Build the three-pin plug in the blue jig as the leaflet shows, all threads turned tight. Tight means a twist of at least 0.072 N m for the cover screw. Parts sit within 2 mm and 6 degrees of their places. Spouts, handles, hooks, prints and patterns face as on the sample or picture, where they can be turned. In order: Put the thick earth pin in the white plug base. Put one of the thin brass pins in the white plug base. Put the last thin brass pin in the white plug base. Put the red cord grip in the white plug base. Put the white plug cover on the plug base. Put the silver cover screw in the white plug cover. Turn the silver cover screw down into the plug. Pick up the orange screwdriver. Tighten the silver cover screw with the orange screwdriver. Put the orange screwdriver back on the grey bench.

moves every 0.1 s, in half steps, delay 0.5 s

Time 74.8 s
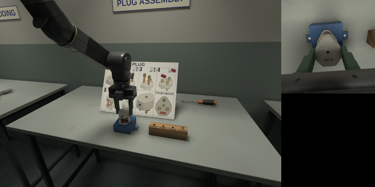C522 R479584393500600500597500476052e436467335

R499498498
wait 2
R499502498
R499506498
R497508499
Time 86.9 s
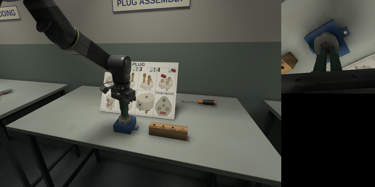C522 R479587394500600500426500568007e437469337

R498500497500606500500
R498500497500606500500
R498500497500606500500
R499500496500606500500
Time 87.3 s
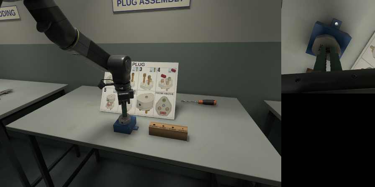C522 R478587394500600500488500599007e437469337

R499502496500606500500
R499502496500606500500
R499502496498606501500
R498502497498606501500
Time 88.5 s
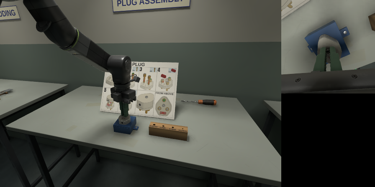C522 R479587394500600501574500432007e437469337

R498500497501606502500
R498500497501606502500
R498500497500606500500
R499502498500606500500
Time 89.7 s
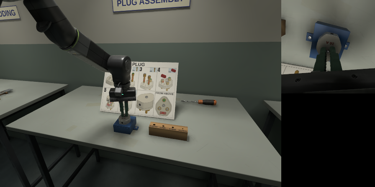C522 R479588394500600500400500505007e437469337

R499500498500500500510
R499500498500500500509
hold
hold
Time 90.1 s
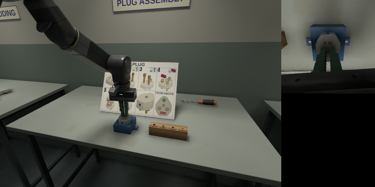C522 R479588394500600500401500517007e437469337

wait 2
R499498498500494500500
R499498498500470500500
R499498498500442500500
R499498498500418500500
R499498498500400500500
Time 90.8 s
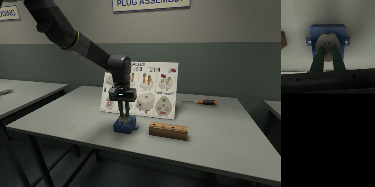C522 R479588394500600500401500517016e437469337

R499498498500392500500
R499498498500390500500
R499498498500390500500
R501498497500392500500
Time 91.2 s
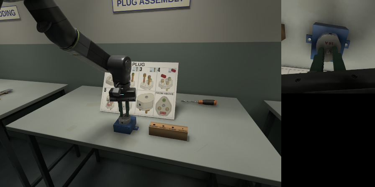C522 R478588394500600500401500486016e437469337

R501498497500392500500
R499498498500390500500
R499498498500390500500
R499500498500392500500
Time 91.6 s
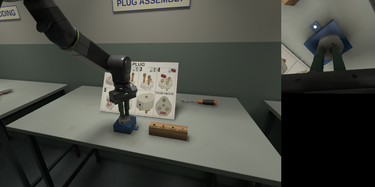C522 R478588394500600500435500424016e437469337

R499500498500392500500
R499498498500390500500
R500498500500390500500
R500498500500392500500
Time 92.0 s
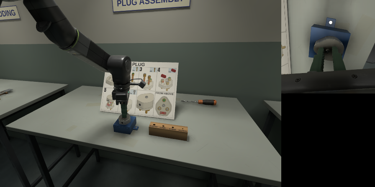C522 R479588394500600500513500401016e437469337

R499498498499392498500
R499498498499390498500
R499498498500390500500
R499498498500392500500
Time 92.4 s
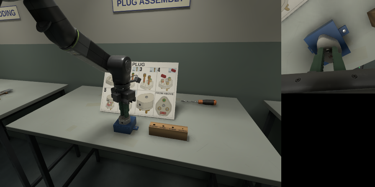C522 R479588394500600500588500452016e437469337

R499498498500392500500
R499498498500390500500
R499498498500390500500
R499498498500394500500
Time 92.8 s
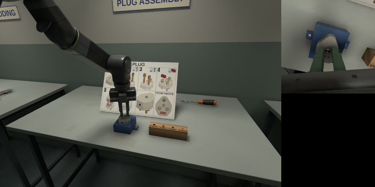C522 R479587394500600500597500522016e437469337

R499498498500408500500
R499498498500428500500
R499498498500460500500
hold
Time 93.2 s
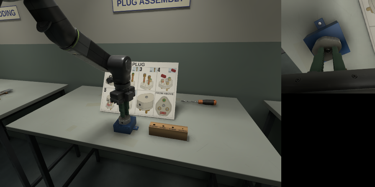C522 R479587394500600500549500587016e437469337

hold
R499500498500500500484
hold
hold
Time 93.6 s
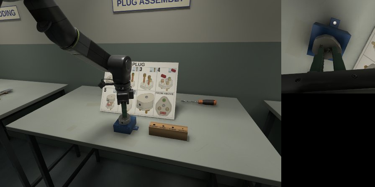C522 R479587394500600500482500598016e437469337

hold
hold
R499498498
R499498498502506499500
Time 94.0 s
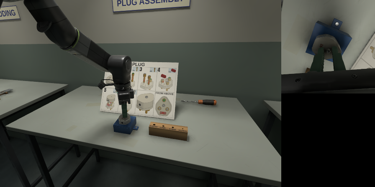C522 R479587394500600500476500597016e437469337

R499498498502530499500
R499498498500558500500
R499498498500582500500
R499498498500600500500
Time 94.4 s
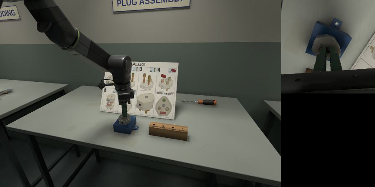C522 R479587394500600500476500597007e437469337

R499498498500608500500
R499498498500608500500
R499498498500608500500
R499498498500610500500
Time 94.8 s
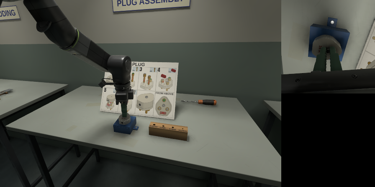C522 R479587394500600500507500600007e437469337

R499498498500610500500
R499498498500610500500
R499498498500608500500
R499498498500608500500
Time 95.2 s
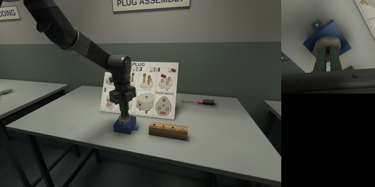C522 R479587394500600500584500555007e437469337

R499498498500610500500
R499498498502610499500
R499498498502608499500
R499498498500608500500
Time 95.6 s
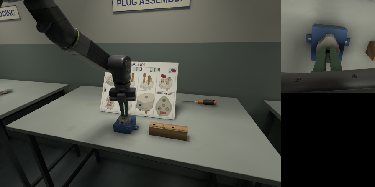C522 R479587394500600500599500484007e437469337

R501498497501610502500
R501498497501610502500
R499498498500610500500
R499498498499608498500
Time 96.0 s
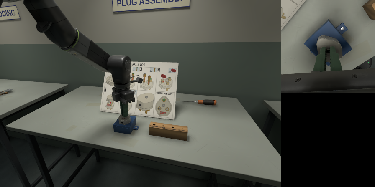C522 R479588394501600500546500411007e437469337

R499498498500608500500
R499498498500610500500
R499498498500610500500
R499498498500606500500
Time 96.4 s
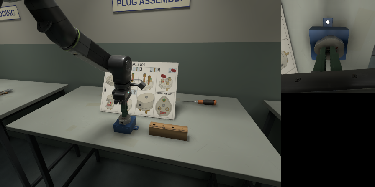C522 R479588394499600500475500403007e437469337

R499498498502592499500
R499498498502572499500
R499498498500540500500
hold
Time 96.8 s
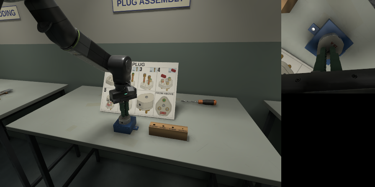C522 R479588394500600500411500454007e437469337

hold
R499498498500500500510
R499498498500500500509
hold
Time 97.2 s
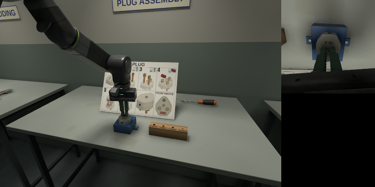C522 R479588394500600500401500516007e437469337

hold
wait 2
R499498498500496500500
R499498498500472500500
R499498498500442500500
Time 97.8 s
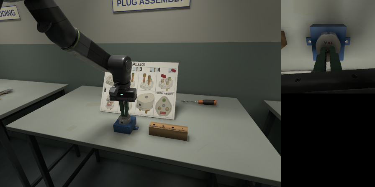C522 R479588394500600500401500516017e437469337

R499500498500416500500
R499500498500400500500
R499498498500392500500
R499498498500390500500
R499498498500392500500
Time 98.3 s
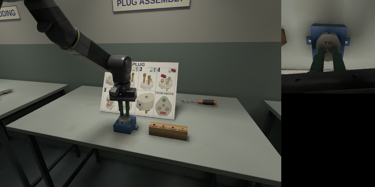C522 R479587394500600500400500507016e437469337

R499498498500392500500
R499498498500390500500
R499498498500390500500
R499500498500392500500
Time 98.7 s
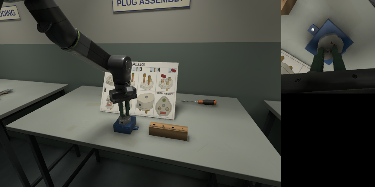C522 R479588394500600500420500439016e437469337

R499500498500392500500
R499498498500392500500
R501498497500392500500
R501498497500390500500
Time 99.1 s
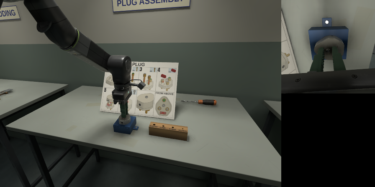C522 R479587394500600500492500400016e437469337

R499498498500390500500
R499498498500392500500
R499498498500392500500
R499498498500390500500
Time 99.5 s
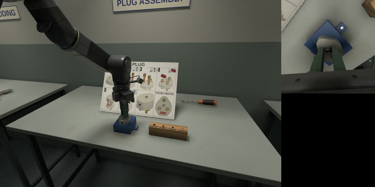C522 R479588394500600500575500434016e437469337

R499500498500390500500
R499500498500392500500
R499498498500392500500
R499498498500392500500
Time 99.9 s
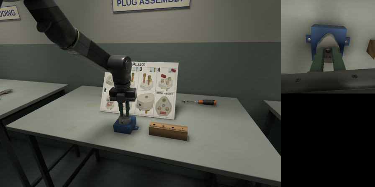C522 R479587394500600500599500511016e437469337

R499498498502394499500
R499498498502408499500
R499498498500428500500
R499498498500460500500
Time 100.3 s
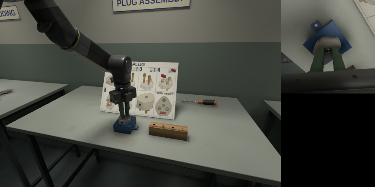C522 R479588394500600500566500575016e437469337

hold
R499498498500498500500
R499500498500500500484
hold
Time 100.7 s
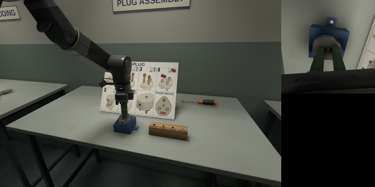C522 R479587394500600500488500599016e437469337

R499498498
hold
hold
hold
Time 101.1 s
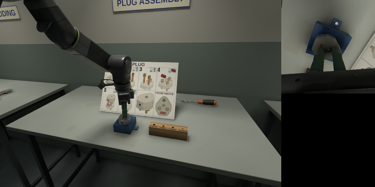C522 R479587394500600500477500597016e437469337

R499498498500504500500
R499498498500528500500
R499498498500558500500
R499498498500584500500
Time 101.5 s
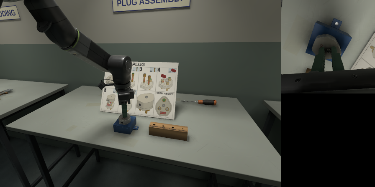C522 R479587394500600500477500597008e437469337

R499498498500600500500
R499498498500608500500
R499498498500610500500
R499498498500608500500
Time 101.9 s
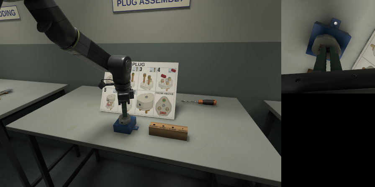C522 R479587394500600500486500599007e437469337

R499498498500608500500
R499498498500610500500
R499498498500610500500
R499498498500608500500
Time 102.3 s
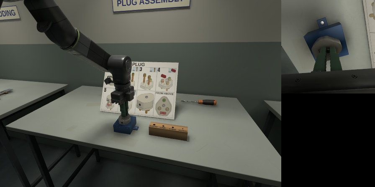C522 R479588394500600500555500583007e437469337

R499498498500608500500
R499498498500610500500
R499498498500610500500
R499498498500608500500
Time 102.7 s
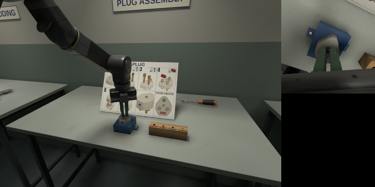C522 R479588394500600500600500504007e437469337

R499498498500608500500
R499498498500610500500
R499498498502610499500
R499498498502610499500
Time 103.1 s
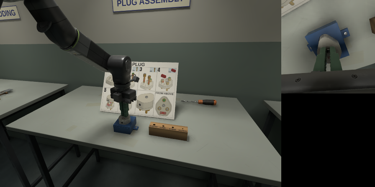C522 R479588394500600500570500429007e437469337

R499498498500608500500
R499500498500608500500
R499498498500610500500
R499498498500610500500
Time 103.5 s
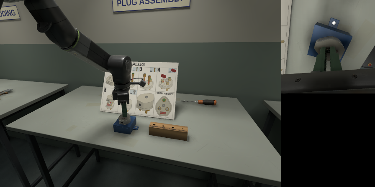C522 R479588394500600500505500400007e437469337

R499498498500606500500
R499498498502592499500
R499498498502572499500
R499498498500540500500
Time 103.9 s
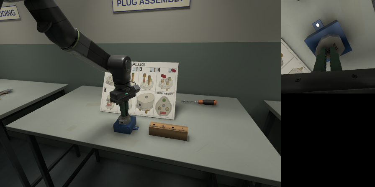C522 R479588394500600500429500429007e437469337

hold
R499498498500502500500
hold
R499498498500500500510
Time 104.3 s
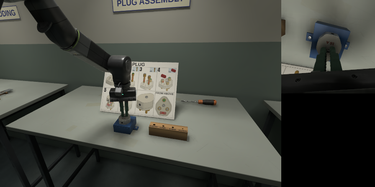C522 R479588394500600500400500506007e437469337

R499498498500500500509
hold
hold
R499500498500494500500
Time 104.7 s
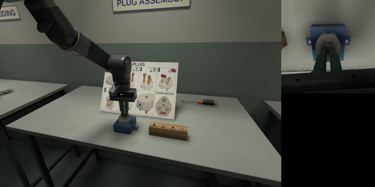C522 R479588394500600500402500518007e437469337

R499500498500470500500
R499498498500442500500
R499498498500416500500
R499498498500400500500
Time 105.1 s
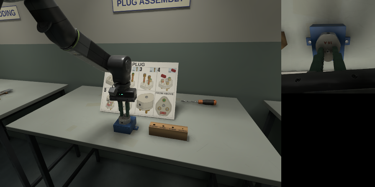C522 R479588394500600500402500518017e437469337

R499498498500394500500
R499498498500390500500
R499498498500390500500
R499500498500392500500
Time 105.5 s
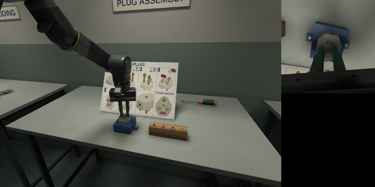C522 R479588394500600500401500486016e437469337

R501500497500392500500
R501498497500390500500
R499498498500390500500
R499498498500390500500
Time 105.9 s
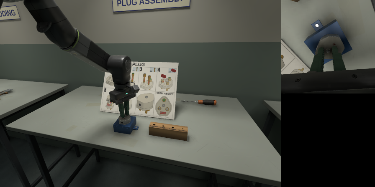C522 R479588394500600500443500418016e437469337

R499498498500392500500
R499498498500392500500
R499498498500390500500
R499500498500390500500
